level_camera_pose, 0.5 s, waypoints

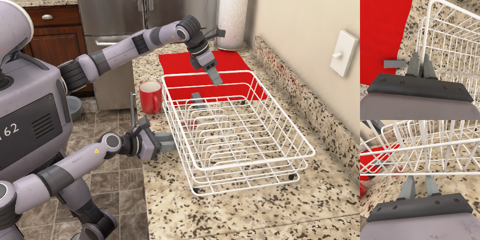R -21 634 763, 84 30 45, 45 8 -89, 30. L 122 541 975, 47 88 1, 23 -11 -97, 13. Camera 678, 0 59 81, 100 0 0
R495658441584530545545508411030 L531635494547588501523489403013

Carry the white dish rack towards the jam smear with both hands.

R494663441582537544544510411030 L530641494543590493521483404000
